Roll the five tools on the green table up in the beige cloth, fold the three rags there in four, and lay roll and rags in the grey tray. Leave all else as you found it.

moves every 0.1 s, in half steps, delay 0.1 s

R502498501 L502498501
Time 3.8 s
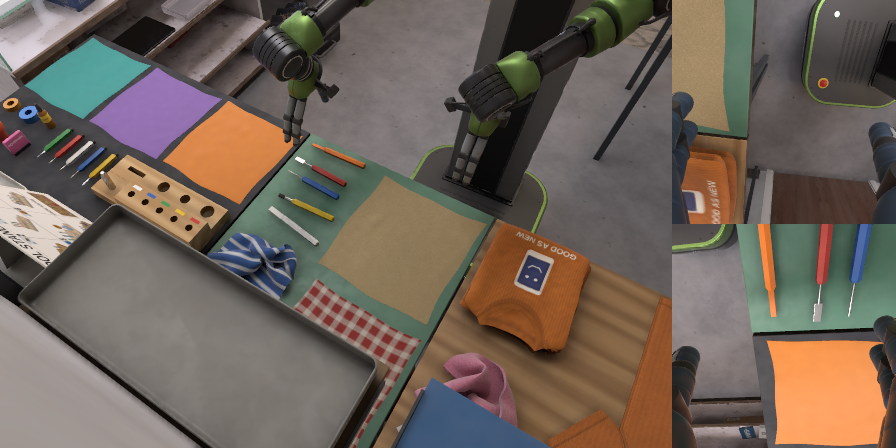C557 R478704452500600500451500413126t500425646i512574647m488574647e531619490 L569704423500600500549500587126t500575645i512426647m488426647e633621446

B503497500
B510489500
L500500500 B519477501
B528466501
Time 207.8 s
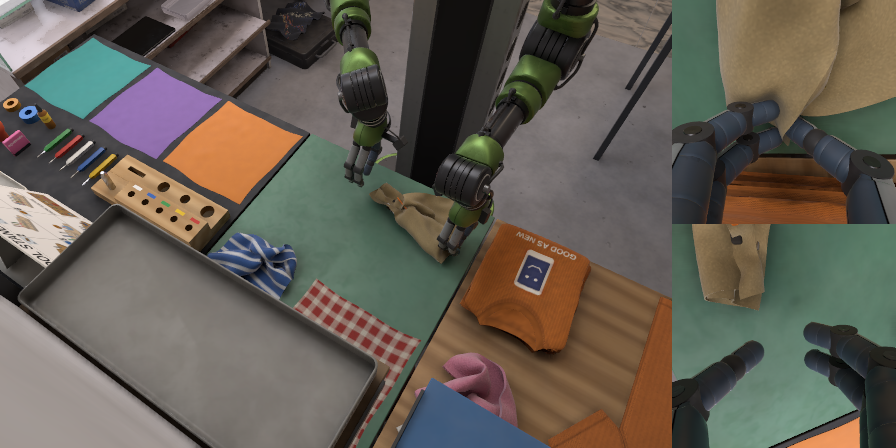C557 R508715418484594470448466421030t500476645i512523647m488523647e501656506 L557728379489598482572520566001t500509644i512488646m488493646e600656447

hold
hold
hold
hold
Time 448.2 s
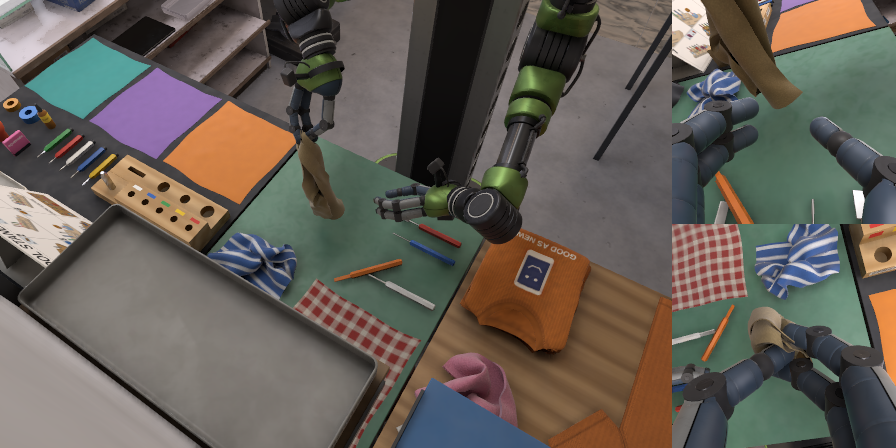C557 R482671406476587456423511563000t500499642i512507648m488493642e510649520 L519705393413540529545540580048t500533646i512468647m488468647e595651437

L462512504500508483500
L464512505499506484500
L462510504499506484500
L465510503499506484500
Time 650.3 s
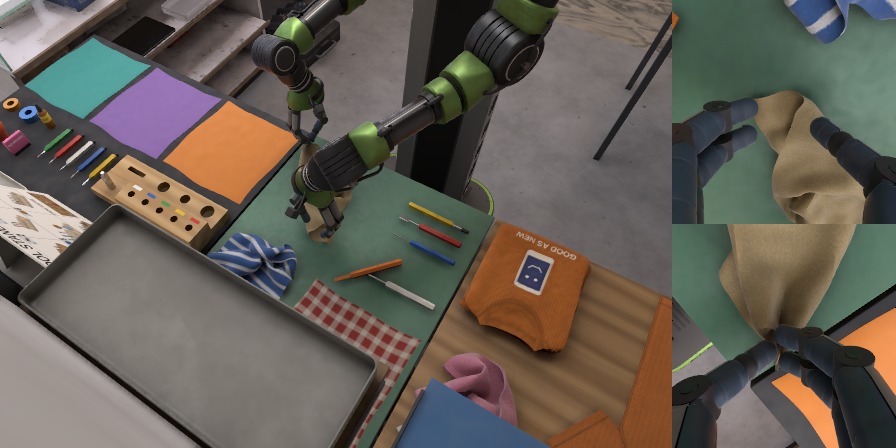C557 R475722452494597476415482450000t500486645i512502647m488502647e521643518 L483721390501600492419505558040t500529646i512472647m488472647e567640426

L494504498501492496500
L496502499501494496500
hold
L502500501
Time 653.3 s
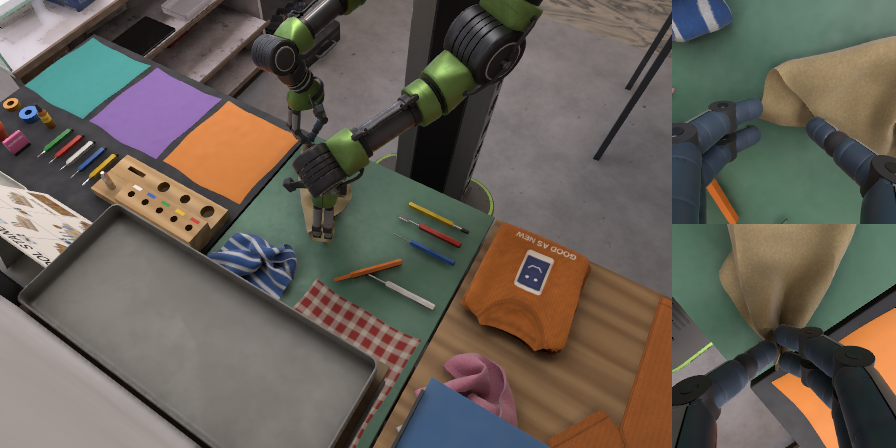C557 R475722452494597476415482450000t500486645i512502647m488502647e521643518 L488724392494599487519514597032t500525645i512476647m488475647e558634421

L505502504498536499500
L503504502500526497500
L503506502
L503510502502506497500
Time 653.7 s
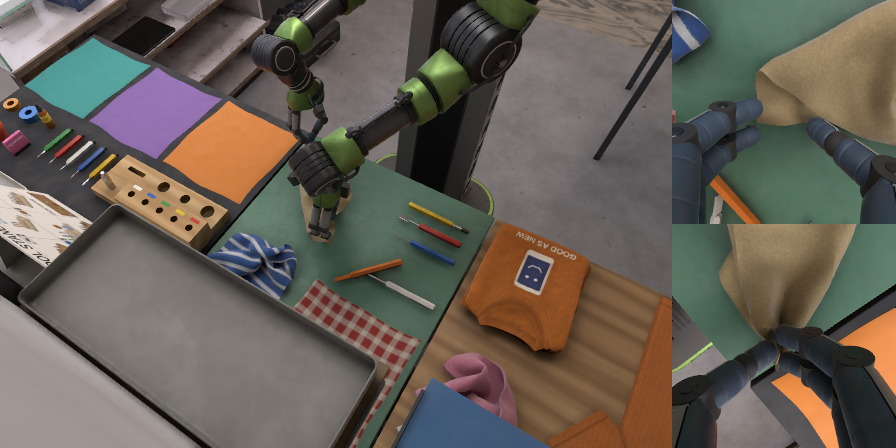C557 R475722452494597476415482450000t500486645i512502647m488502647e521643518 L489724392493599488537514592032t500525645i512476647m488475647e556633421

L503514502
L502518501503502500500
L503520502503502500500
L503522502
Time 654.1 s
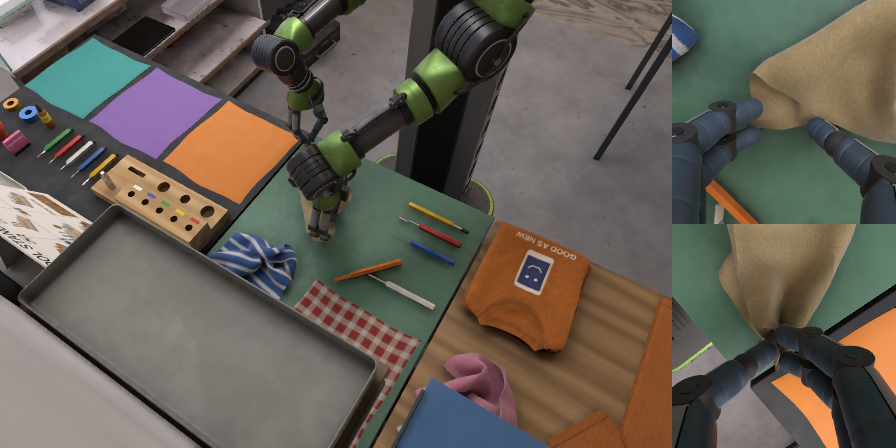C557 R475722452494597476415482450000t500486645i512502647m488502647e521643518 L489727392494599489539512591032t500525645i512476647m488475647e553631419

L503520502501504498500
L502514501501502498500
hold
hold
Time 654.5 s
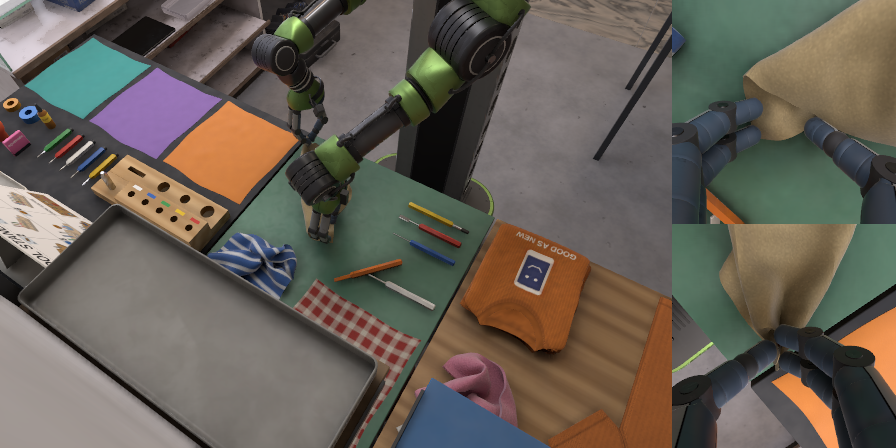C557 R475722453494597476415482450000t500486645i512502647m488502647e521643518 L489729393495599491541510591031t500524644i512476647m488475647e549628417

Lt500503502
Lt500504502
L504510501
Lt500504502
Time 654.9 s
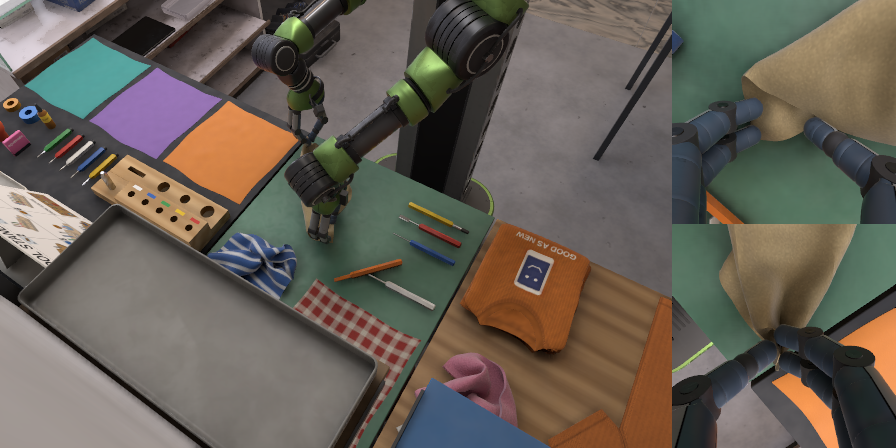C557 R475722453494597476415482450000t500486645i512502647m488502647e520643518 L489729392495600492541509591031t500524645i512476647m488475647e549628417

Lt500499502i500505500m500504500
Lt500497501m500505500
Lt500497501i500506500m500505500
Lt500496501i500506500m500505500
Lt500497501i500506500m500505500
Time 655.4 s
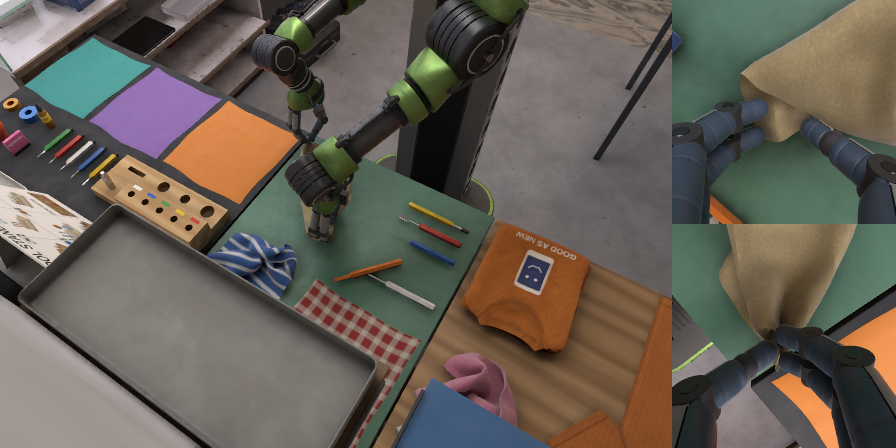C557 R475722453494597476415482450000t500486645i512502647m488502647e521643518 L489729393495600492541509591022t500520645i512481647m488480647e549628417

Lt500497501i500506500m500505500
Lt500498501i500506500m500505500
Lt500498502i500506500m500505500
Lt500498502i500506500m500505500
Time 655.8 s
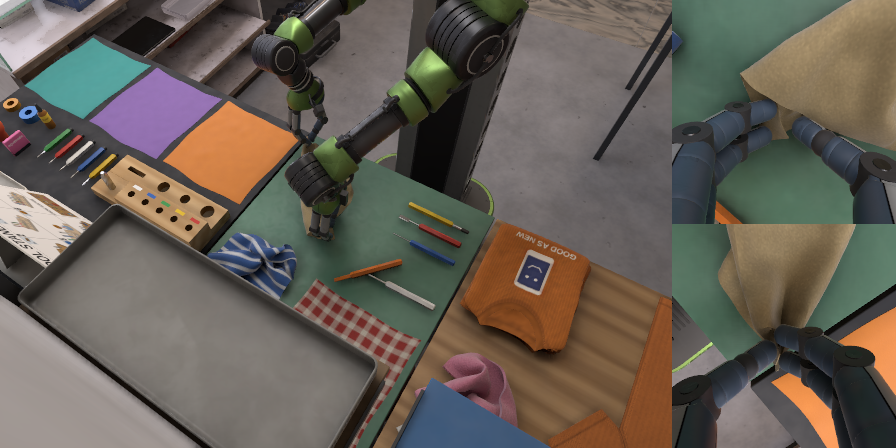C557 R475722453494597476415482450000t500486645i512502647m488502647e521643518 L489729393495600492541510591010t500513644i512487647m488485647e549628417

Lt500498502i500506500m500505500
Lt500498501i500506499m500506500
Lt500497501i500507499m500506500
Lt500497501m500506500
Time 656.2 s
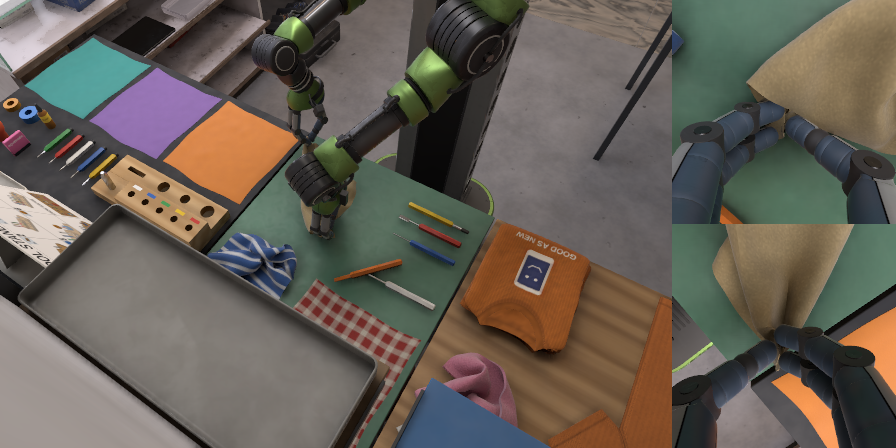C557 R475722453494597476415482450000t500486645i512502647m488502647e521643518 L489729392494599491541510591001t500509645i512493647m488490647e549628417

Lt500502501i500506500m500506500
Lm500507499
Lt500496498i500503498m500505497
Lt500490496i500507496m500509496
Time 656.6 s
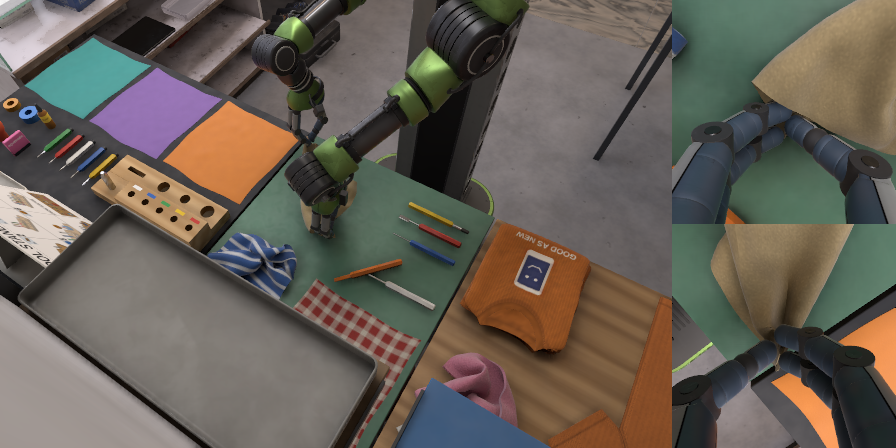C557 R475722452494597476415482450000t500486645i512502647m488502647e520643518 L488729392494599491541511591000t500509645i512498647m488494648e549628417

Lt500484493i500510494m500512494
Li500510495
hold
hold
hold
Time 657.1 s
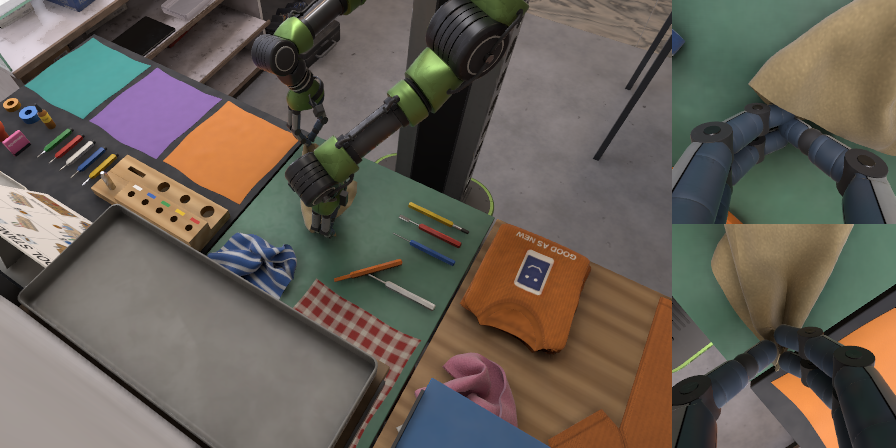C557 R475722453494597476415482450000t500486645i512502647m488502647e521643518 L489730392494599491541511591000t500505644i512499645m488497646e549628417

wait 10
L508496503497500500500
L509486504
L511476506496500502500
L509468504495500504500
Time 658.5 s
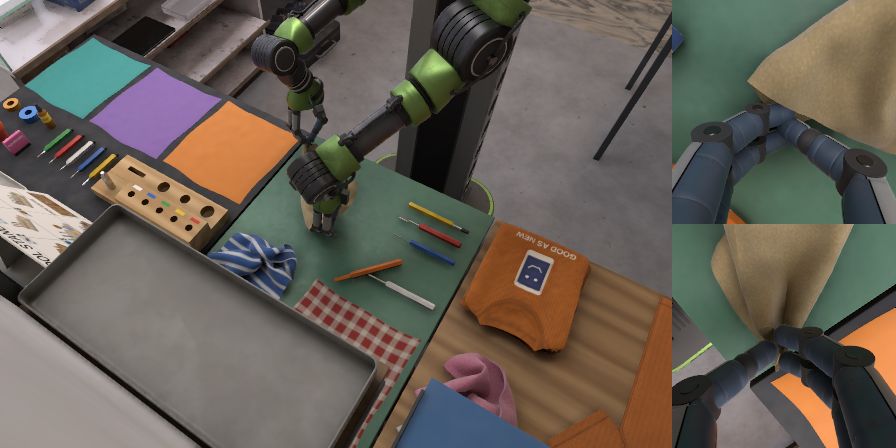C557 R475722452494597476415482450000t500486645i512502647m488502647e521643518 L489728393494599489541512591000t500504643i512499645m488498645e553631420

L509466504495500504500
L509466504495500504500
L509468504495500504500
L509470504
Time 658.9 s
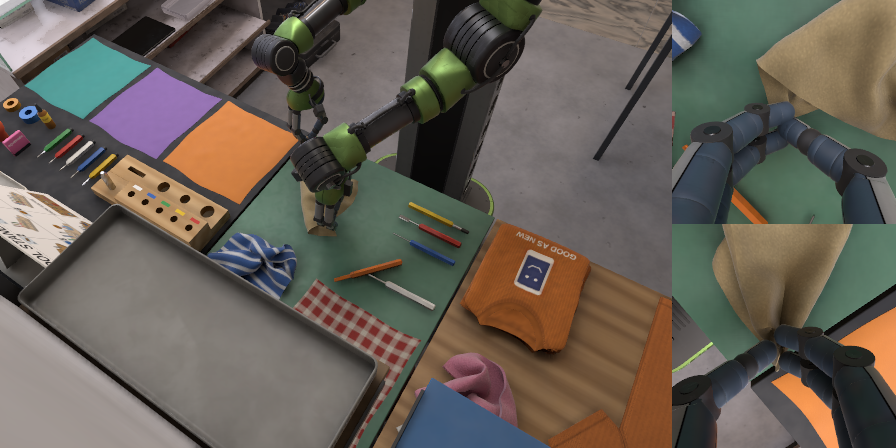C557 R475722453494597476415482450000t500486645i512502647m488502647e521643518 L491722393492599486540516590000t500504643i512499645m488498645e560636424

L506478502496500502500i500509496
hold
hold
Lt500495498i500504498m500504498
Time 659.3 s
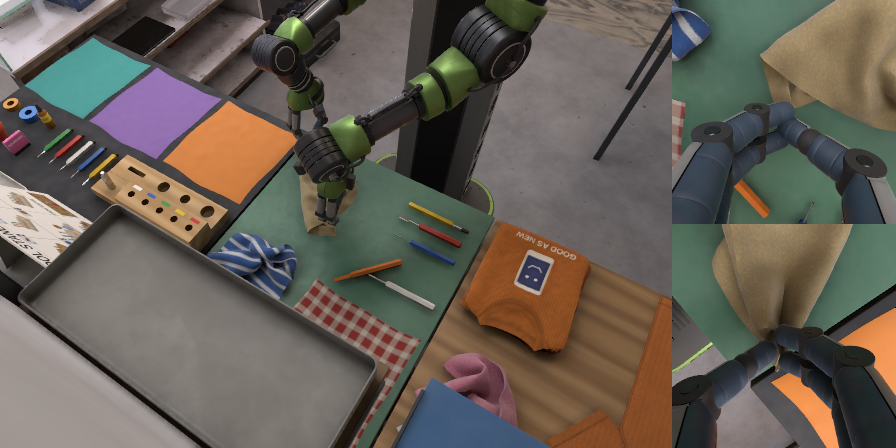C557 R475722452494597476415482450000t500486645i512502647m488502647e521643518 L491720393491598485540518590000t500505644i512497646m488497646e562637425

Lt500501501i500499500m500499500
Lt500502501
L500502500501500498500t500507501i500493501m500493501
L500504500t500517501i500482501m500483501
L498506499504500498500t500523501i500476501m500479501
L500508500504500498500i500479500m500480500
L498508499504500498500t500511500m500487500
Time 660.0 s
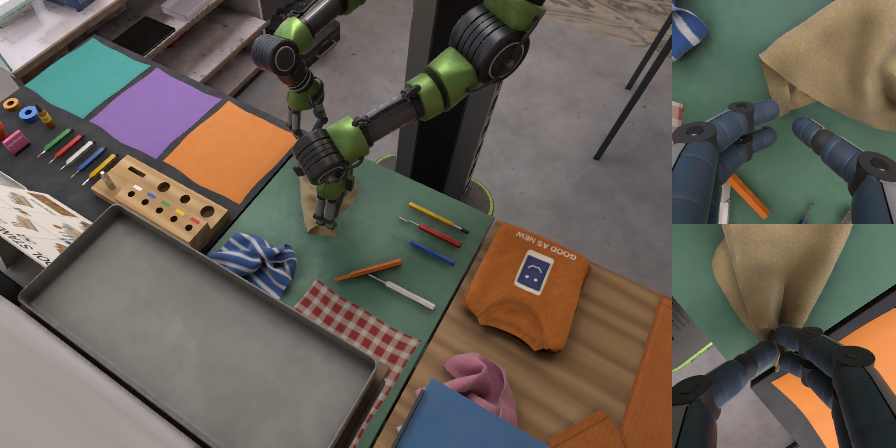C557 R475722452494597476415482450000t500486645i512502647m488502647e521643518 L491721393492599486540516590025t500523646i512480647m488481647e560636424

L500510500504500498500
L498508499504500498500
L498506499504500498500
L500506500504500498500
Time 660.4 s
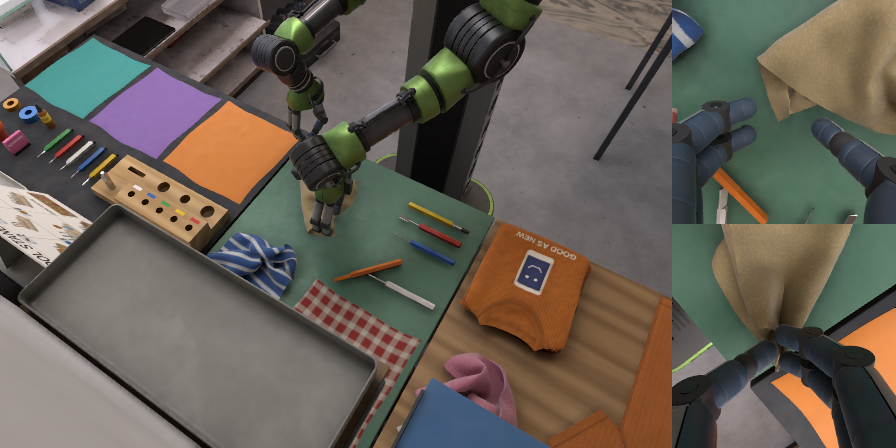C557 R475722452494597476415482450000t500486645i512502647m488502647e521643518 L490722393494599488541513590041t500530646i512471647m488471647e558634422

L499508502504500498500
L499508502504500498500
L499508502504500498500
hold
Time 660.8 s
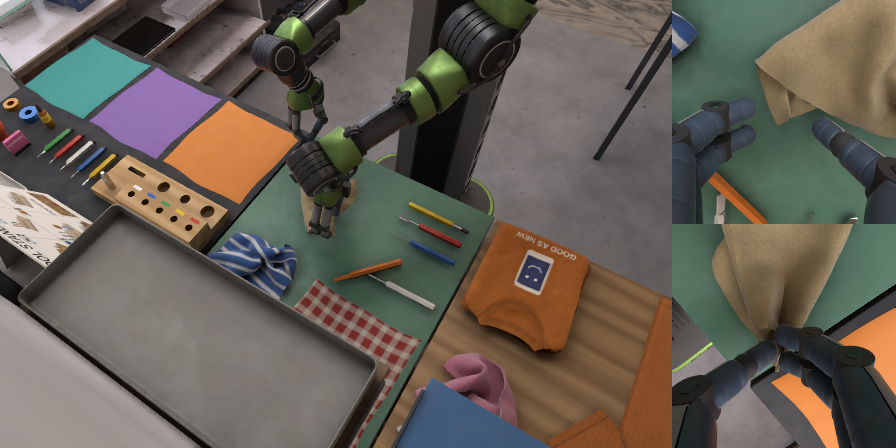C557 R475722452494597476415482450000t500486645i512502647m488502647e521643518 L490724393495599491541510591042t500530646i512471647m488471647e555632420

hold
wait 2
R503498500 L503498500
Re503514502 Le504518501
Re505526504 Le511534506
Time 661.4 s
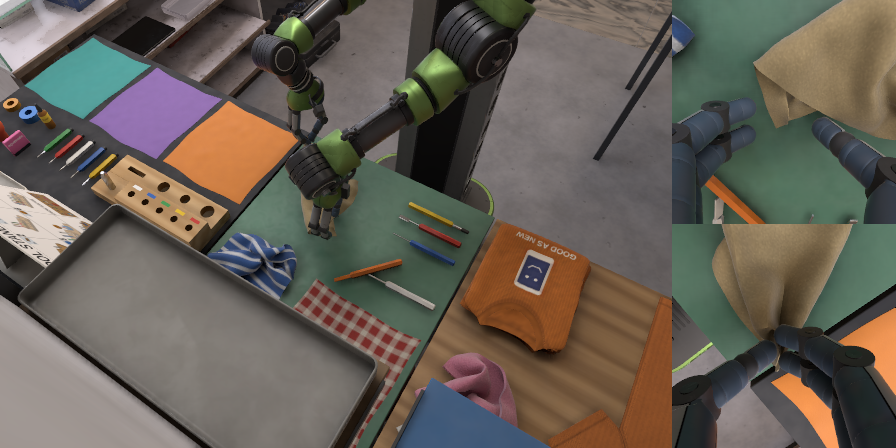C557 R475722452494597476415482450000t500486645i512502647m488502647e521643518 L490724393495600492541509591042t500530646i512471647m488471647e554632420

R502498501e506536505 L502498501e516550509
Re506538505 Le514550508
R502498501e505536504 L502498501e511546506
R502500501e503532502 Le508538503
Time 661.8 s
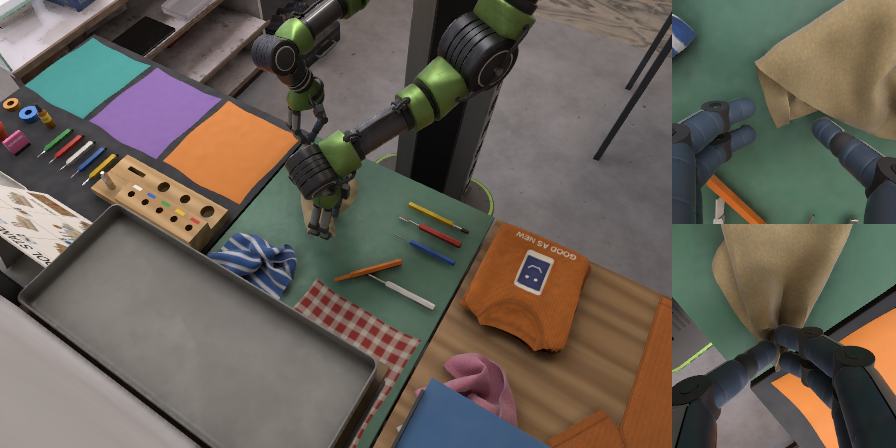C557 R475722452494597476415482450000t500486645i512502647m488502647e522649519 L490724393495600492541509591042t500530646i512471647m488471647e557641422

Re502522501 L502500501
hold
hold
hold
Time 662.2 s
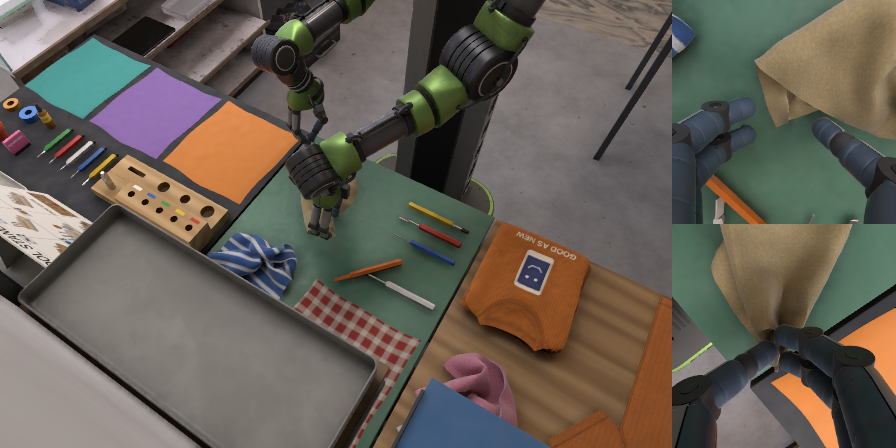C557 R475722452494597476415482450000t500486645i512502647m488502647e522652519 L490724393495600492541509591042t500530646i512471647m488471647e558644422

hold
L488500506501512498500t500502500i500498500m500497500
L475498513500522497500t500503500i500497500
L464498518500530497500m500497500
L465498519500532497500
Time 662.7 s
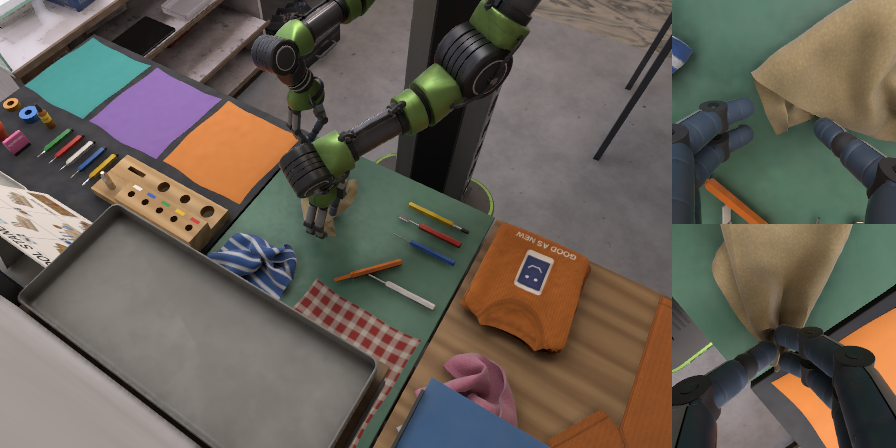C557 R475722452494597476415482450000t500486645i512502647m488502647e522652519 L486724395496600492550509586046t500532646i512469647m488469647e553642421

L470498517500534497500
L474496515500534497500
L479498511500534497500
L483498510498532499500
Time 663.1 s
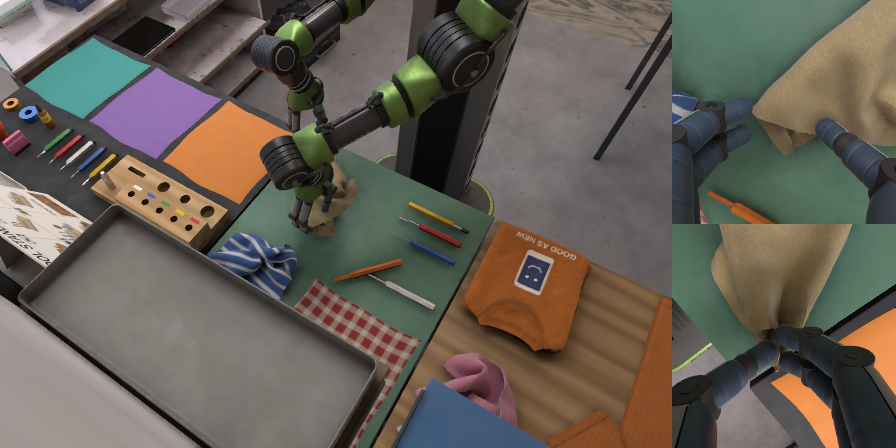C557 R475722452494597476415482450000t500486645i512502647m488502647e522652519 L481724397496600493566508574047t500533645i512468647m488468647e545636421

L487504508501524498500
L490508507503514500500
L494514505504508498500
L498518503503506500500
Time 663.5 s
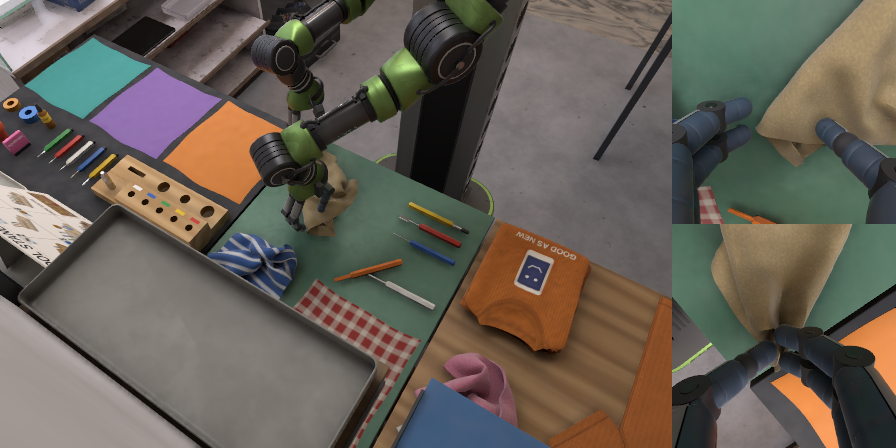C557 R475722452494597476415482450000t500486645i512502647m488502647e522652519 L479726398496600495574507566047t500533645i512468647m488468647e539631420

L500516503503504500500
L502514501
L503510500
L503508500502500501500
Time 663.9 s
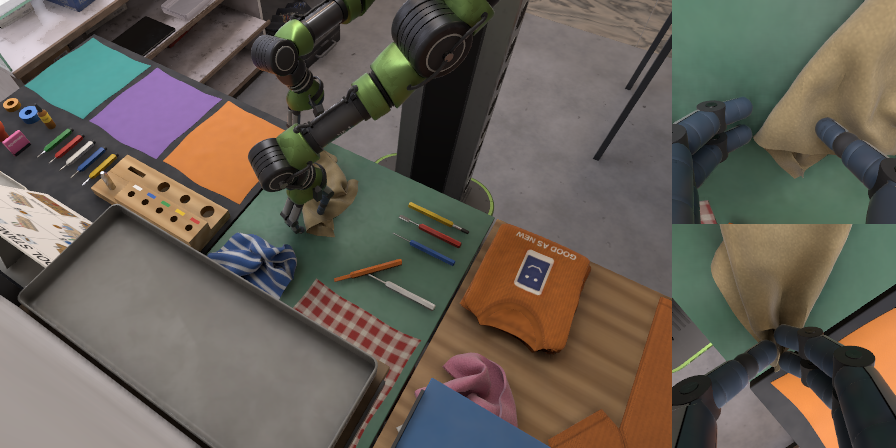C557 R475722452494597476415482450000t500486645i512502647m488502647e522652519 L478729398496600496576505565047t500533645i512468647m488468647e534625417

L504506501e489486494
L504506501499500502500e503506502
L504506501e512516507
Le509512504
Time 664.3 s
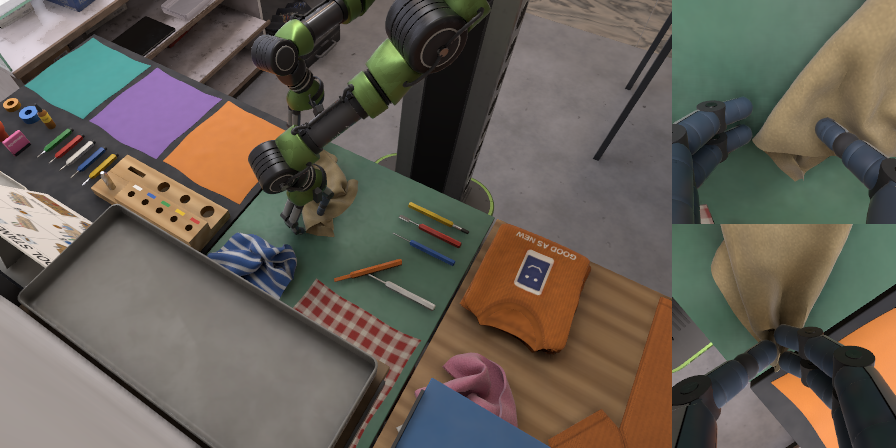C557 R475722452494597476415482450000t500486645i512502647m488502647e522652519 L478729398496600496576505565047t500533645i512468647m488468647e533624417

hold
hold
Lt500496501i500505500m500505500
hold
Lt500496500i500505500m500505500e496494499
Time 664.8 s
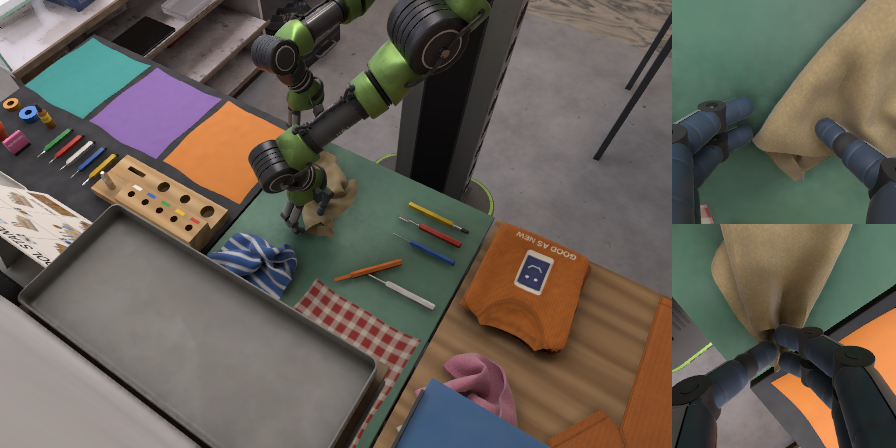C557 R475722452494597476415482450000t500486645i512502647m488502647e522652519 L478729398496600496576505565044t500532645i512470647m488470647e533624417

Lt500495500i500505500m500505500
L503506500498500503500t500495500i500505500m500505500
Li500505500m500505500
L503506500496500502500t500496500i500505500m500505500
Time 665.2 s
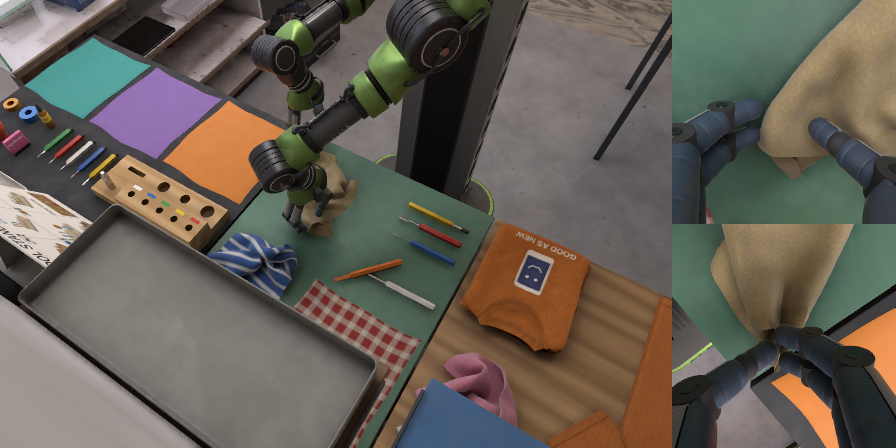C557 R475722452494597476415482450000t500486645i512502647m488502647e522652519 L478729398496600496576506565032t500526645i512477647m488477647e534625417

Lt500496501i500505500m500505500
Li500505500m500505500
Lt500496501i500505500m500505500
Lt500496500i500505500m500505500
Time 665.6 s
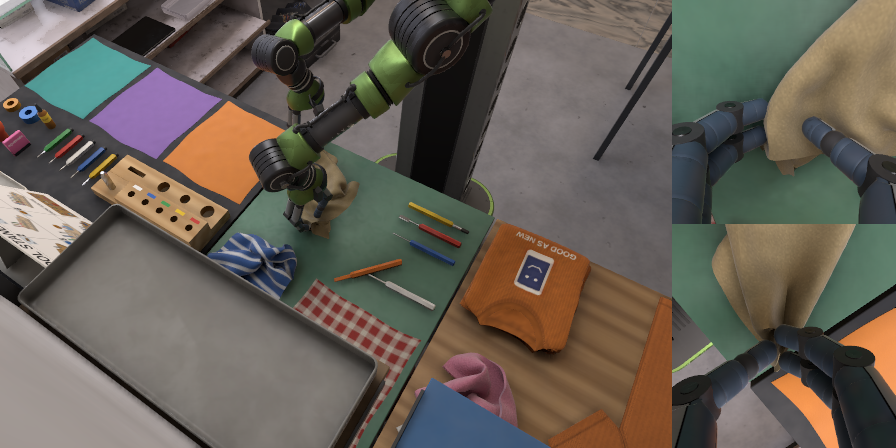C557 R475722452494597476415482450000t500486645i512502647m488502647e522652519 L478729398496600495576506565022t500521645i512482647m488482647e534625418

Lt500496500i500505500m500505500
Lt500496501i500505500m500505500
Lt500497501i500505500m500505500
L504504501502500501500t500497501i500506500m500505500
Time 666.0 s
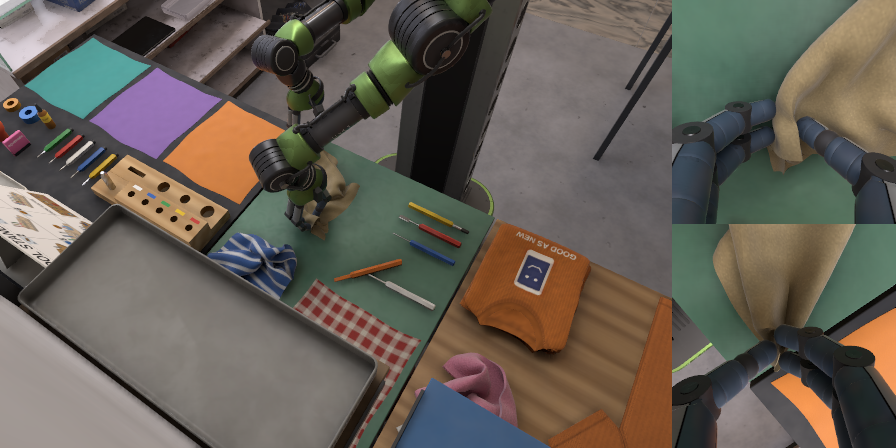C557 R475722452494597476415482450000t500486645i512502647m488502647e522652519 L478729398496600495576506565011t500516645i512488647m488487647e534625418

Lt500496501i500506500m500505500
L503504500i500506500m500505500
Lt500496500i500507499m500506499
Lt500501500i500507499m500506500
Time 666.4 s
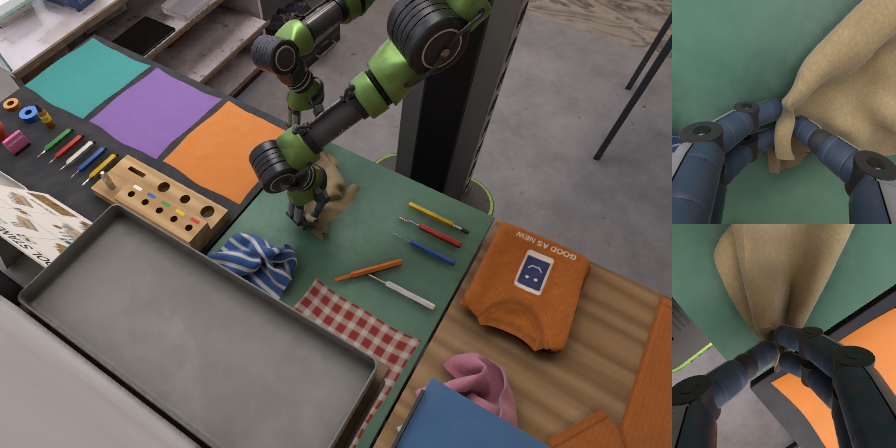C557 R475722452494597476415482450000t500486645i512502647m488502647e522652519 L478729398496600496576506565003t500512645i512492648m488492647e533624417

Li500508499m500506500
Lm500506500
Lt500497499i500504498m500503498
Lt500491497i500508496m500507496
Lt500485494i500512493m500511494
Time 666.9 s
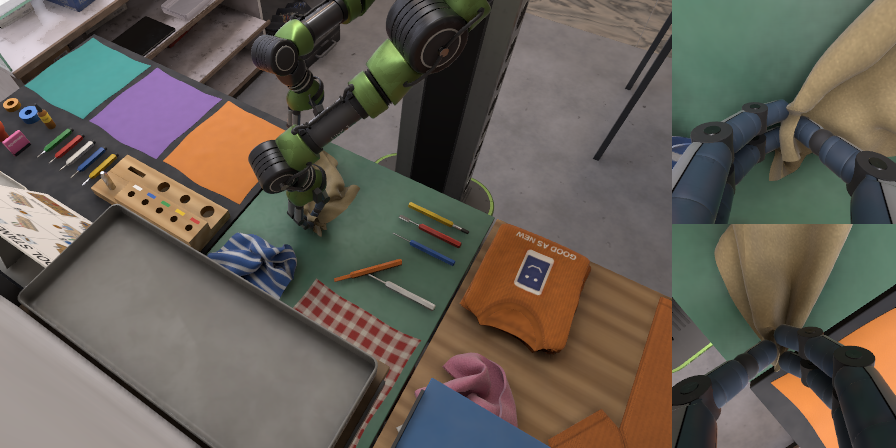C557 R475722452494597476415482450000t500486645i512502647m488502647e522652519 L478729398496600496576506565000t500513645i512496648m488496647e533624417

Lt500485494i500513493m500512494
hold
hold
R502496501 L506498502e508506503
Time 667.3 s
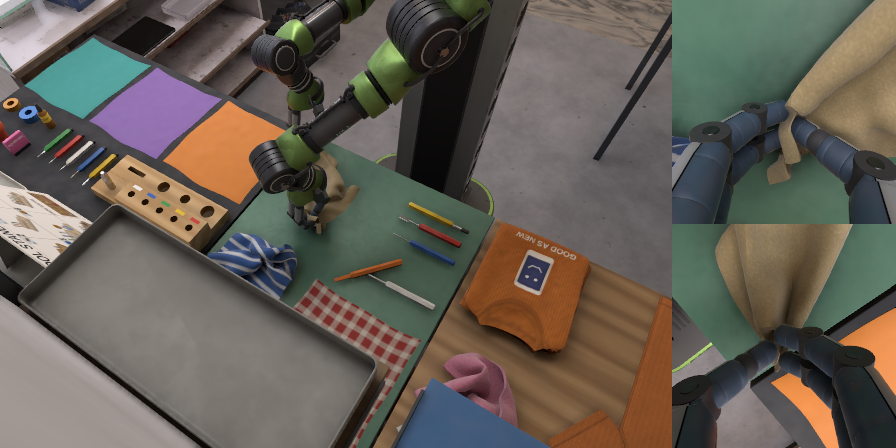C557 R475722452494597476415482450000t500486645i512502647m488502647e522652519 L478730398496600496576506565000t500511644i512497647m488496647e533624417

R502486501e500486500 L506488502e508496503
R502470501e500472500 L506474502e506478502
R503454500e500458500 L503456502e508466503
R504440501e500450500 L502440501e518472509
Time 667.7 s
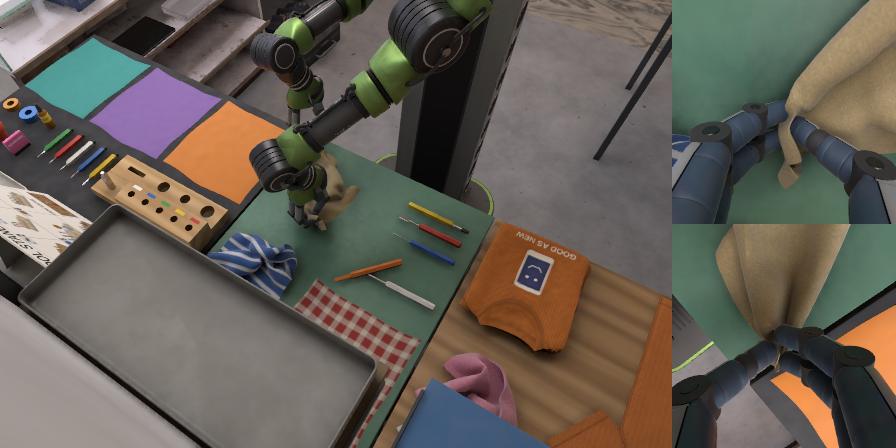C557 R475719452494597476415482450000t500486645i512502647m488502647e522648519 L478727398496600496576506565000t500511644i512497647m488496647e534621417

R504438501e500448500 L503436502e521472509
R502438501e500448500 L504438501e515466506
R502448501e500450497 L504446501e502450501
R502450501e500450497 L503448500e498448499
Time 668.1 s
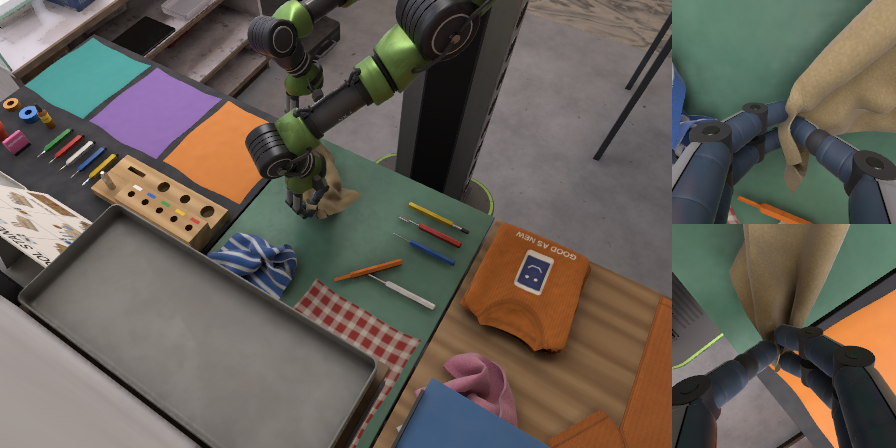C557 R475709452494597476415482450000t500486645i512502647m488502647e522639520 L478717398495600496576506565000t500511644i512497647m488496647e537616419

R502450501e500450500 L503450500e498448499
R502448501e500450500 L502448501e502452501
R502450501e500450500 L503448502e500452500
R503452500e498450499 L503450502e498448499
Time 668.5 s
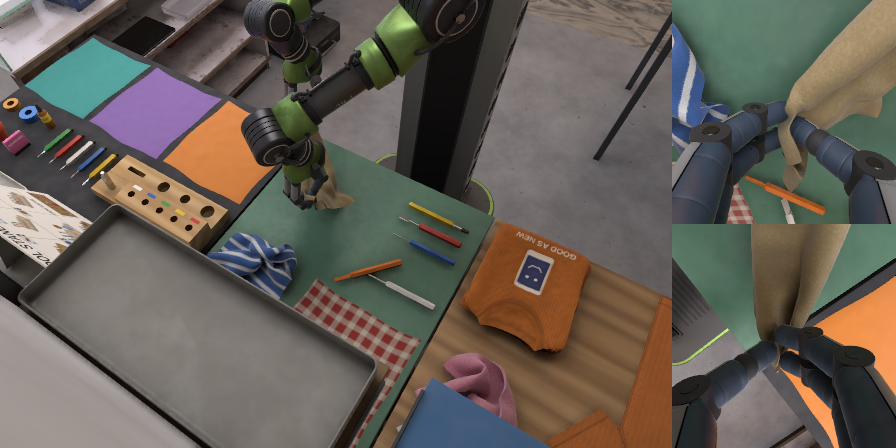C557 R475700452494597476415482450000t500486645i512502647m488502647e522631520 L478708398495600496576506565000t500511644i512497647m488496647e537607419

R503452500e498450499 L504450501e497446498
R503450500e498450499 L504450501e497444498
R502450501e500448500 L503450500e495442496
R502456501e500450497 L503456500e485432494
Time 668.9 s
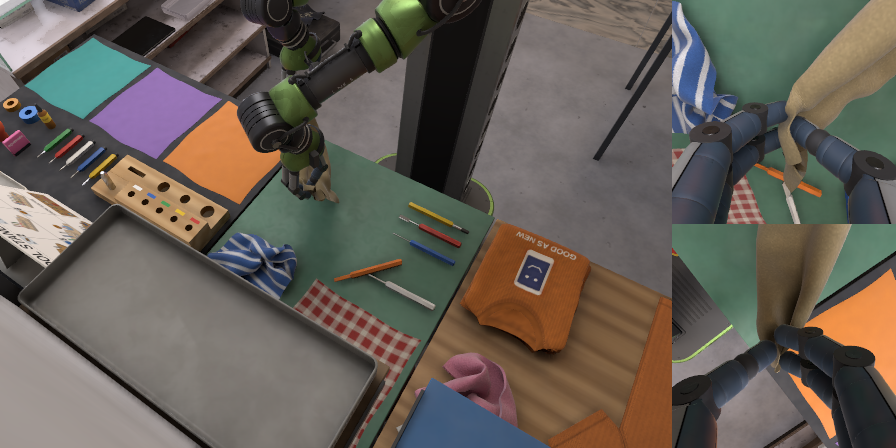C557 R475693452494597476415482450000t500486645i512502647m488502647e522624520 L478700398496600496576506565000t500511644i512497647m488496647e537601419

R503468502e500458497 L503468500e476428489
Le480450493
hold
hold
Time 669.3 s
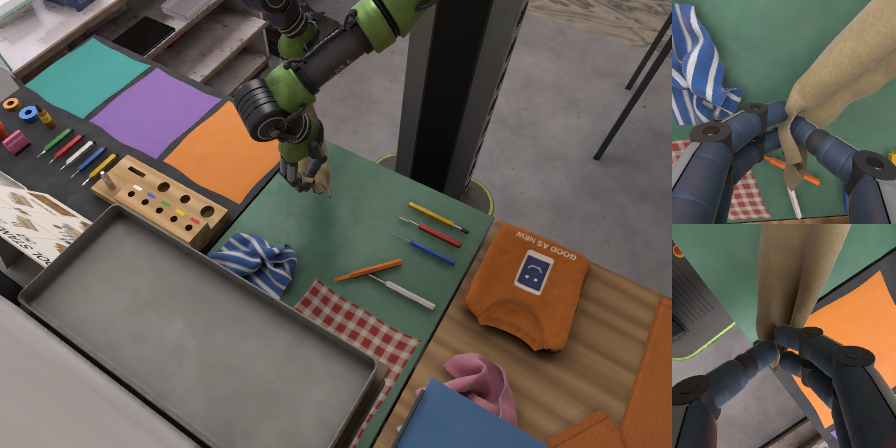C557 R475687453494597476415482450000t500486645i512502647m488502647e522617519 L478695398496600496576506565000t500511644i512497647m488496647e533589417

R503498500
hold
hold
hold
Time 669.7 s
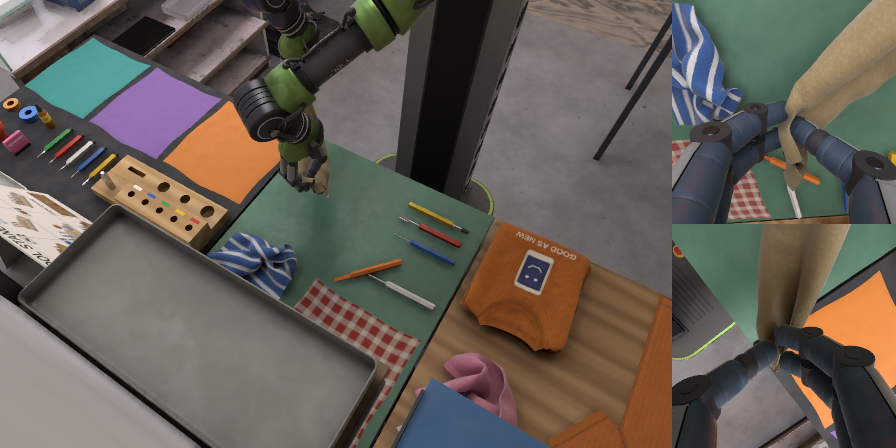C557 R475687452494597476415482450000t500486645i512502647m488502647e522617520 L478695398496600496576506565000t500511644i512497647m488496647e533589417

hold
R502496501 L503496502
R498490496498498503500 L507488500496496502500
R496484489495496506500 L514480498494492505500
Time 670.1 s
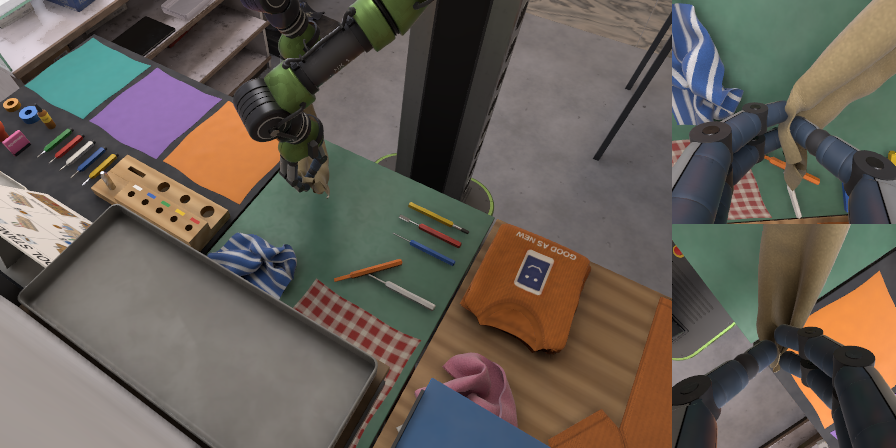C557 R475687452494597476415482450000t500486645i512502647m488502647e522617520 L478694398496600496576506565000t500511644i512497647m488496647e535591418

R495478486494494508500 L522472497492490507500
R495476486496494509500 L525468497492490507500
R492472481494492511500 L528462496488488509500
R486464472492490514500 L532452494484484511500
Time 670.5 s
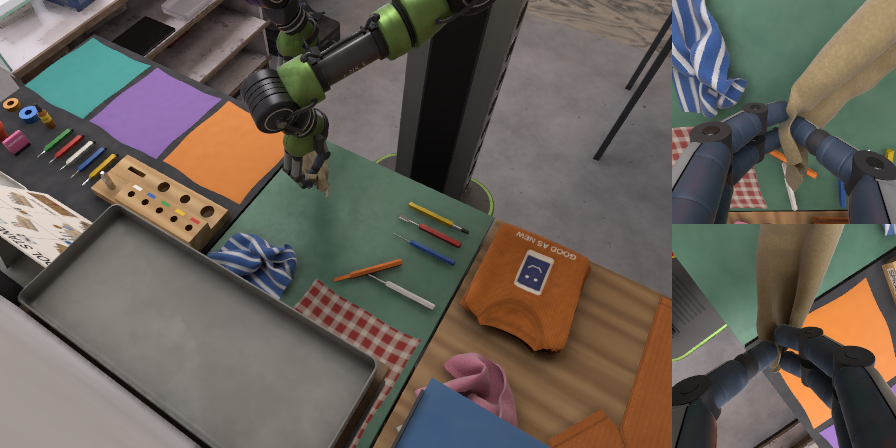C557 R474684450491596473418477448000t500486645i512502647m488502647e521617520 L481690397492599491572512569000t500511644i512497647m488496647e549604423

R481458465490488517500 L539444492480482513500
R481454463488486519500 L542438491479480514500
R481454463488486519500 L542440494477478517500
R482454461488486519500 L544442495477478517500
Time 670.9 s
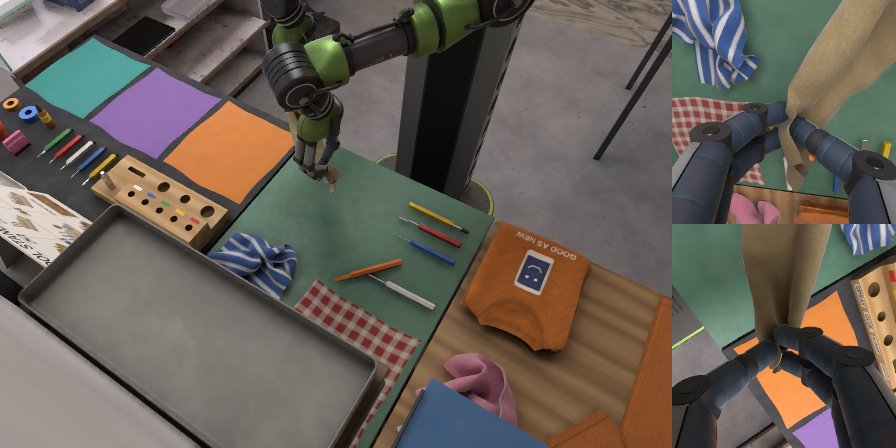C557 R470677444484593466425466444000t500488644i512499646m488501647e519617521 L487680396487597479563525574000t500510644i512497647m488496647e564613430

R479454461488486519500 L542444497477480517500
R480456460491486518500 L541444496481482515500
R479458459492484517500 L538446496485484516500
R479460459492484517500 L538450496486486515500
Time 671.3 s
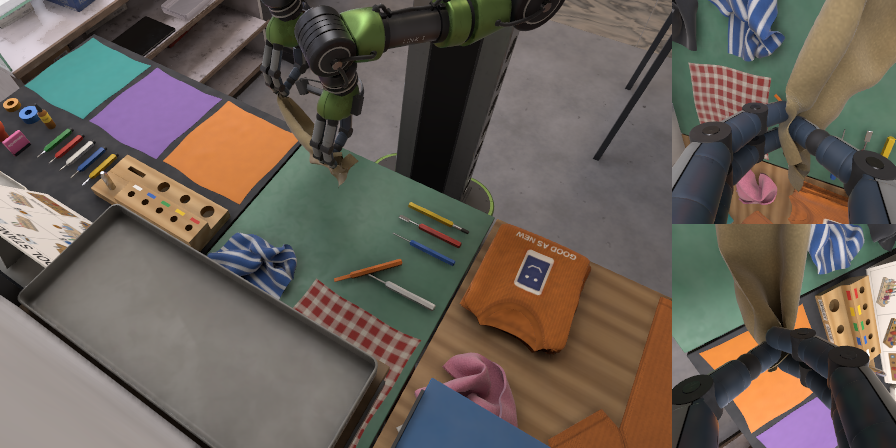C557 R467670438478589459433456441000t500489644i512496644m488501647e518617520 L493672395481592466552539576000t500510644i512497647m488496647e574617434

R479460459494484515500 L538452496486488515500
R480458457494484515500 L538454499489488514500
R480460457494484515500 L537454501490488513500
R480462457494484515500 L536456502492486511500
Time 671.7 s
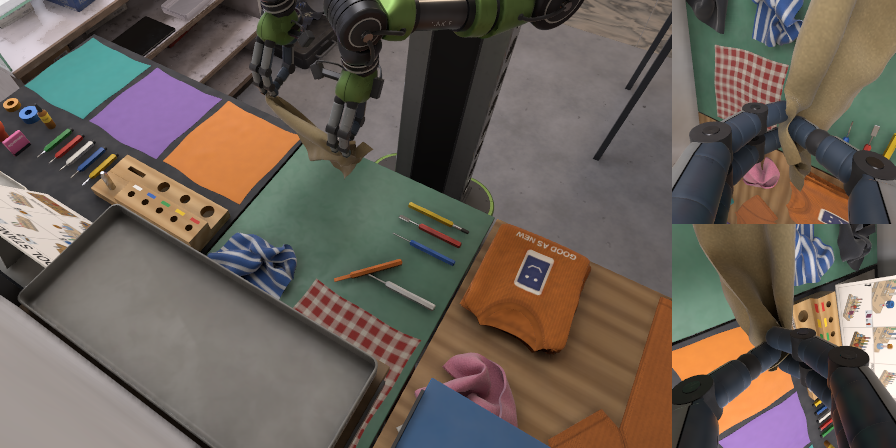C557 R462662429474584453444447436000t500489644i512496644m488501647e513619515 L500662394475587457540550577000t500510644i512497647m488496647e586620439

R484468465493486512500 L530466503493488510500
R490480480 L519480502
hold
R500498500
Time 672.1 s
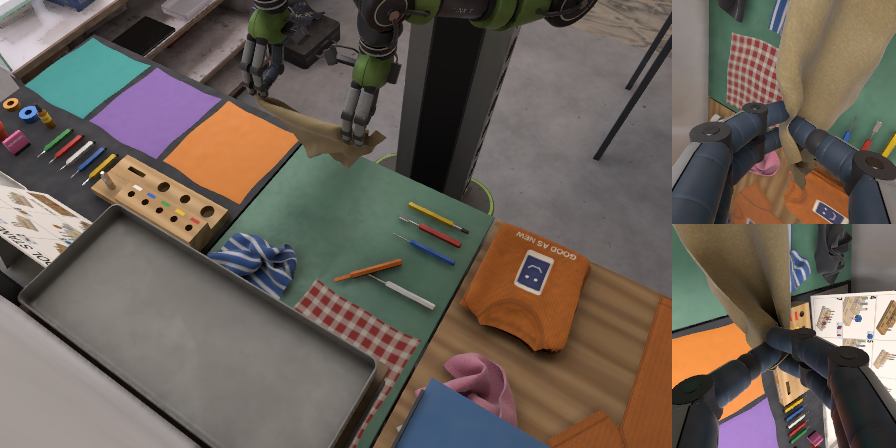C557 R459657423472581448453441434000t500489644i512496644m488501647e511620512 L504657394474584452533554577000t500510644i512497647m488496647e590621441

hold
hold
hold
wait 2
R492500484 L493500482
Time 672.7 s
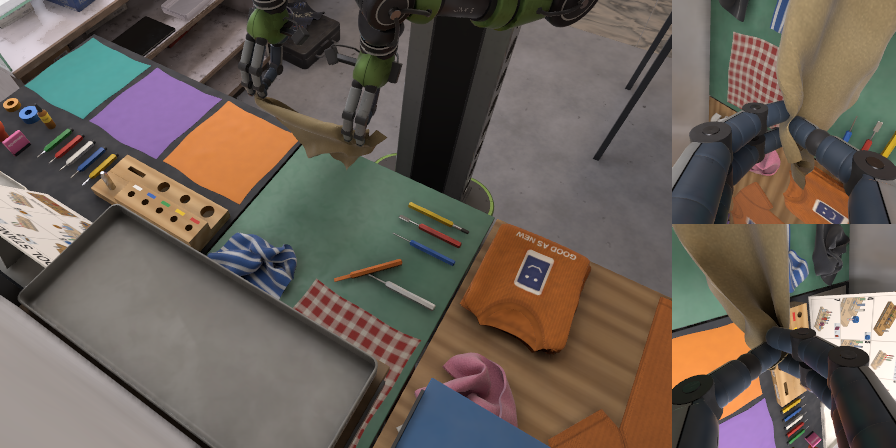C557 R459657423472581448453441434000t500489644i512496644m488501647e511620512 L504657394474584452533554577000t500510644i512497647m488496647e590621441

R481500465 L481500463
R473500449 L473500447
R470502447 L468500443
R470502447 L469502444
